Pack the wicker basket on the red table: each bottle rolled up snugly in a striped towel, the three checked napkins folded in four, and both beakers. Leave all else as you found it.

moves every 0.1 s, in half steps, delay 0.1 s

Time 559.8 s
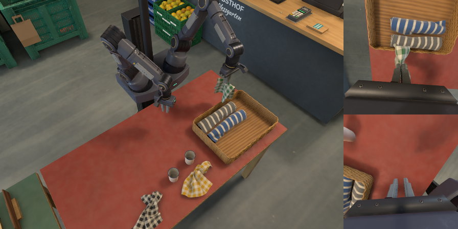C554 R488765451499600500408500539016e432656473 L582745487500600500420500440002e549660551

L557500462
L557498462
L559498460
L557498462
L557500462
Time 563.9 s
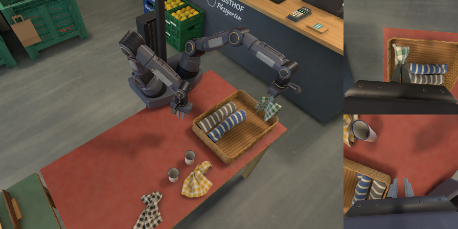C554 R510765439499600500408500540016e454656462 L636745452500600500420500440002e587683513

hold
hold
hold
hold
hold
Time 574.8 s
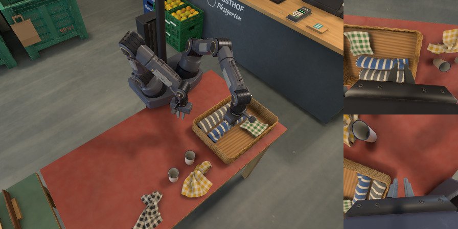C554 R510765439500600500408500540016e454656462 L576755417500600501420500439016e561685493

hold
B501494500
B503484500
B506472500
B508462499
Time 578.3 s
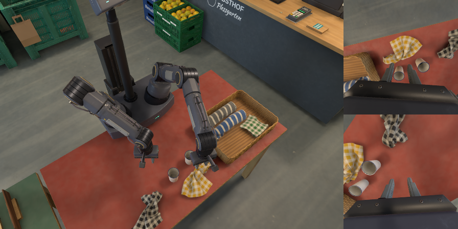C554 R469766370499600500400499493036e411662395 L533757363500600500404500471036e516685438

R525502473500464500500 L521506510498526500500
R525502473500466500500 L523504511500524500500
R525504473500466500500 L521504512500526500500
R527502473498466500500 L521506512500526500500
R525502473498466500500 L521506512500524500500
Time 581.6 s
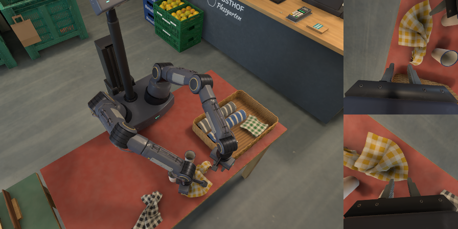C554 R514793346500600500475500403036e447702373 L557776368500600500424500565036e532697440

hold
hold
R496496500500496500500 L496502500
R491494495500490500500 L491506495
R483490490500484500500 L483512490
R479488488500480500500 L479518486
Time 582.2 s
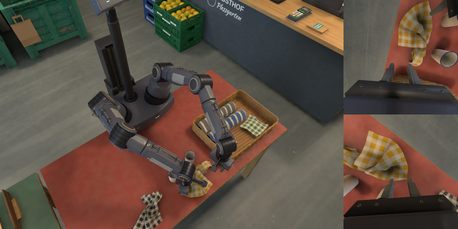C554 R513793345500600500480500402036e445702372 L556777367500600500424500565036e531698439

R474486483500474500500 L476524481
R472484481500470500500 L474528479
R474484481500470498500 L474530481
R476486483500472500500 L478532483
R479490486500476500500 L483534488
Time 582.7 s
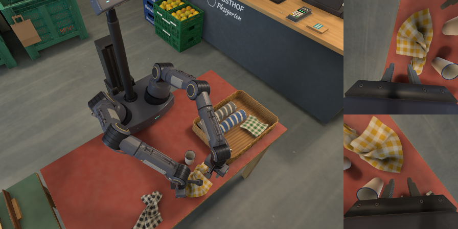C554 R506789340500600500506500400036e439700370 L549785361500600500424500565036e528704433

R485492488500480500500 L487538490500500500500
R487494490500482500500 L489540493
R489494493500484500500 L491538495
R491496495500486500500 L492534497
R492496495500488500500 L494528497
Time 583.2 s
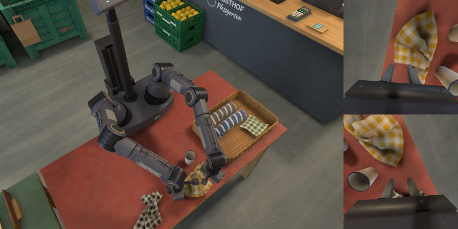C554 R502788337500600500524500403036e436700368 L546795358500600500424500565036e527711430

R494496497500492500500 L496518500
R496496500500496500500 L496512502
R498498500500498500500 L498506502
hold
hold
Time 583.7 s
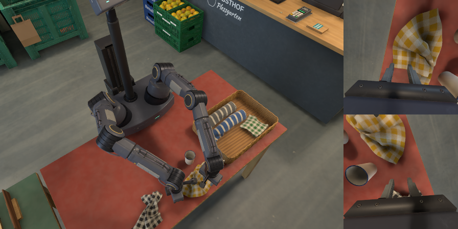C554 R501787335500600500530500405036e435700368 L545800358500600500424500565036e526713429

hold
hold
hold
R500498504
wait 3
L500502502
L502506504
L502512504
L502514504
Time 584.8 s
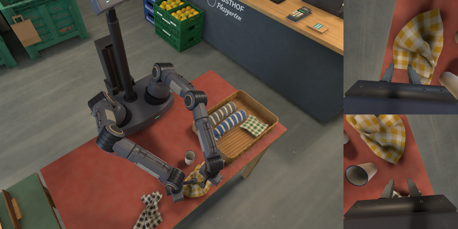C554 R501787336500600500530500404036e435700368 L546801358500600500424500565036e527714429

L502512502
L502508502
L500504504
hold
hold
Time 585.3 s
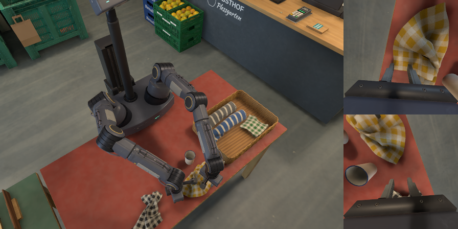C554 R502787336500600500530500404036e435700368 L546804358500600500424500565036e527716429

hold
L500500502
L500504502
L500506502
L498506502
L498508504
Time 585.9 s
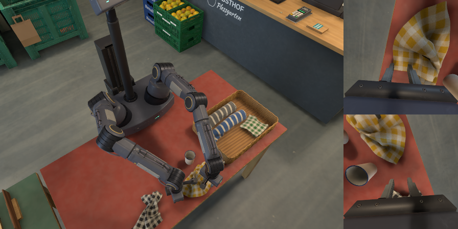C554 R501787336500600500530500404036e435700368 L546804358500600500424500565036e527716428

hold
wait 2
L498508504500502500494
hold
L498508504500500500494
L498506504
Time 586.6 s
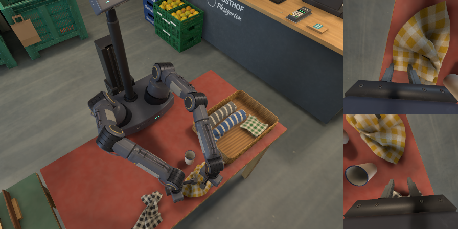C554 R501787336500600500530500404036e436700368 L546804358500600500425500566031e527716428

L500506504500500500494
hold
L500508504500500500494
hold
L498508504500500500494
hold
L498506504500500500494
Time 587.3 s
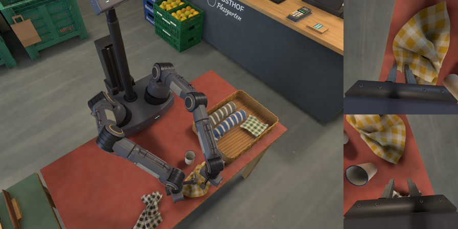C554 R501787336500600500530500404036e436700368 L546804358500600500425500566019e527716429

hold
L500508504500500500495
hold
L500506504500500500497
hold
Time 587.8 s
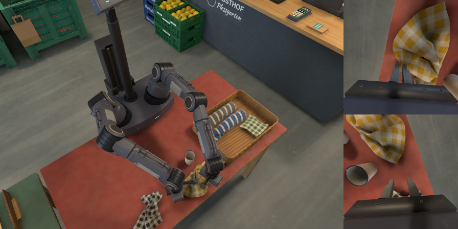C554 R501787336500600500530500404036e436700368 L546804358500600500424500566003e527716429

L500508504500500500497
hold
hold
L500508504500500500504
hold
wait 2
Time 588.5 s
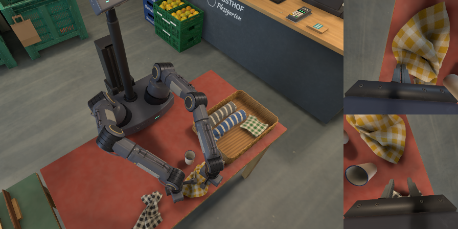C554 R501787336500600500530500404036e436700368 L546804358500600500424500565002e527716429

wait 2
L500498502
L502496504
L504488504
L505476507
L507464507
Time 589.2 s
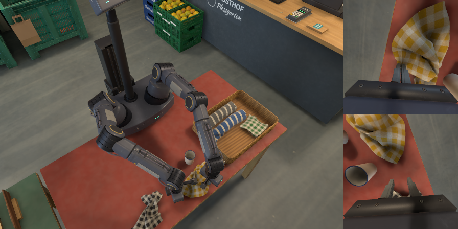C554 R502787336500600500530500404036e435700368 L547803358500600500424500565002e527714429

L507462507
L509462507502502500500
L511464509
L515464512
L519466514
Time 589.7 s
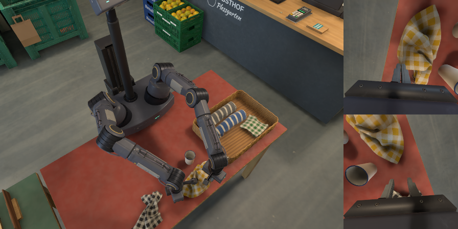C554 R502787336500600500530500404036e435700368 L550794360500600500425500566002e528710431

L520468516
L520468516
L520468516
L520470518
L520470518
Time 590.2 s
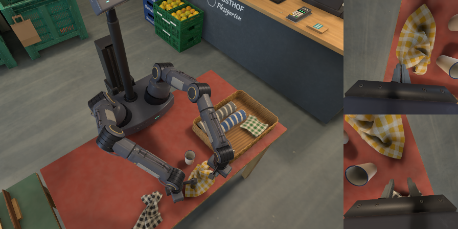C554 R502787336500600500530500404036e435700368 L556784364500600501425499566002e531704436

L520468516
L520468516
L520470516
L519472514
L515476514
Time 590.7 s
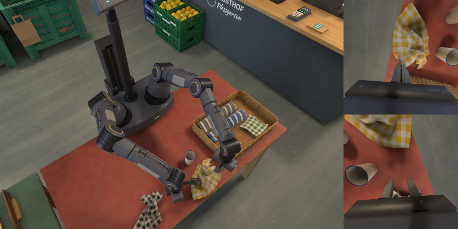C554 R502787336500600500530500404036e435700368 L562776368500600500425500566002e533700439

L509484511
L505490507
hold
hold
hold
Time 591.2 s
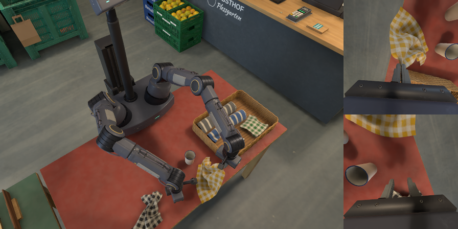C554 R502787336500600500530500404036e435700368 L564773369500600501425499566002e534699440

R500494504500498498500 L498490504
R499490506502498496500 L495482506
R499482506503496494500 L493472507
R499474508505494492500 L491462509500502500500
R499468510507492491500 L489450511500504500500
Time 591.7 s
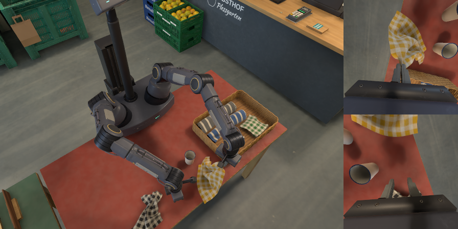C554 R502784337504600503533501406036e433698368 L563768370500600500425500567002e533695442

R499466510507490489500 L488446513500504500500
R499464510508490487500 L488444513500504500500
R499464512508490487500 L488442513
R501464512508490487500 L488442513500504500500
R501466512508490487500 L488442513
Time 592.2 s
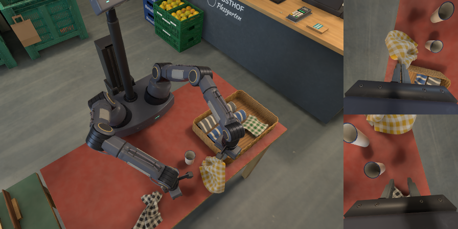C554 R502774339515598511542504409036e425695367 L560752373500600500428500569002e531687446

R500468516508492485500 L488444513500504500500
R502472518510492485500 L486442515500504500500
R504474519510492483500 L486444517500504500500
R505478523510494481500 L488442517500504500500
R505480525512494481500 L488446517500506500500
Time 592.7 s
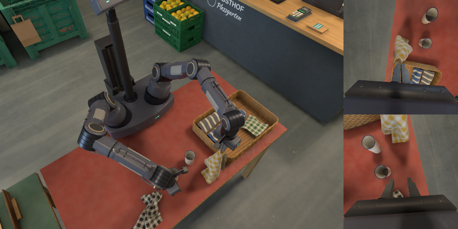C554 R503767344529593521549504413036e417693366 L557737376500600500431500572002e528681450

R507482525512494479500 L488446517500506500500
R507482525510494479500 L488444519500504500500
R505480527510494479500 L486444519500504500500
R505480527512494479500 L488444519500506500500
R507480527512494479500 L486444519500506500500
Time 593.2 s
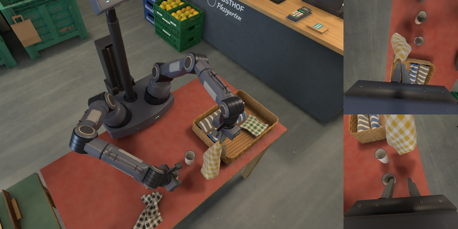C554 R505762351545583533555504417036e409696364 L553722381501600500434500575002e525676453

R509482527512494479500 L486446519500504500500
R509484531512496479500 L485446523500504500500
R508486533513496477500 L483450526500504500500
R510486537513496477500 L479450528500504500500
R512488538513498477500 L479454530502504500500
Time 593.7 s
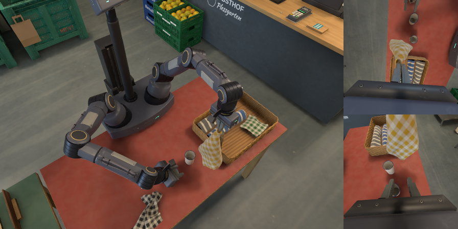C554 R507759358557570543559502419036e403700362 L550709386501600500437501578002e523672456

R514490540515498477500 L478456532500504500500
R512490536512498479500e481542486 L479462528
R509490529510498483500 L481466526500502502500
R506494521508500487500 L488474519
R504496515505500492500 L493486511
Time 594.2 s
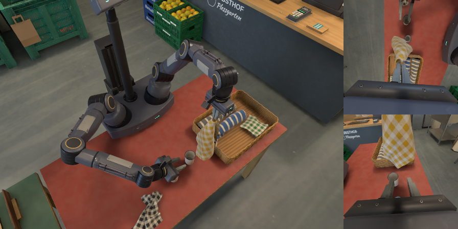C554 R510756366568553551560500420036e397709359 L544698392500600500439500579002e520666462

L495492508
R500498504502500498500
hold
hold
hold
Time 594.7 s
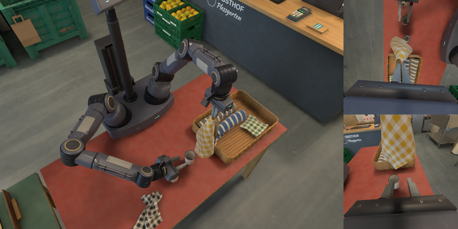C554 R510756368569550552560500420036e396711358 L544697393500600500439500579002e520665463

hold
L502500504
hold
hold
hold
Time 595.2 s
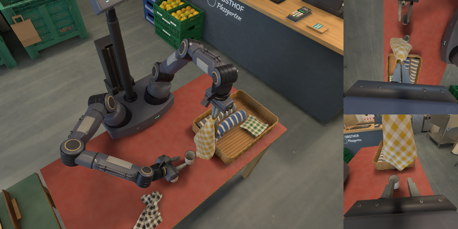C554 R510756368569550552560500420036e396711358 L544697393500600500439500579002e520665463

hold
hold
hold
hold
hold
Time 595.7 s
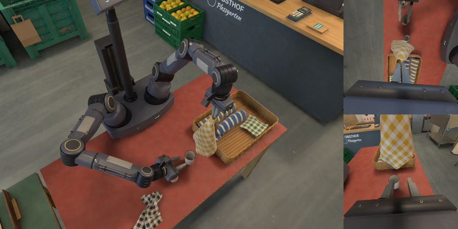C554 R510756368569550552560500420036e396711358 L544697393500600500439500579002e520665463

hold
hold
hold
hold
hold
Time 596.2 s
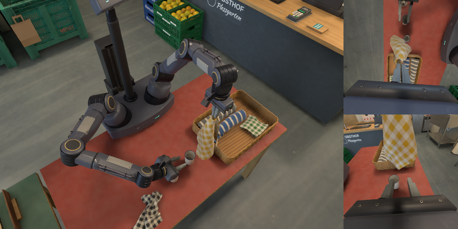C554 R510756368569550552560500420036e396711358 L544697393500600500439500579002e520665463

hold
hold
hold
hold
hold
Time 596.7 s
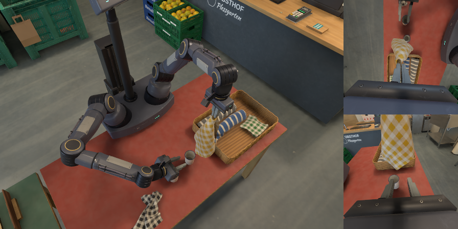C554 R510756368569550552560500420036e396711358 L544697393500600500439500579002e520665463

hold
hold
hold
hold
hold
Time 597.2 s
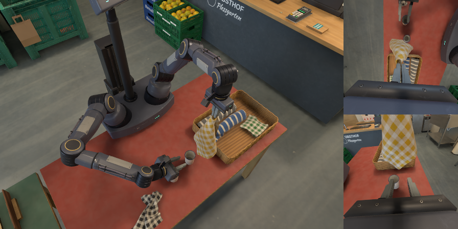C554 R510756368569550552560500420036e396711358 L544697393500600500439500579002e520665463

hold
hold
hold
hold
hold
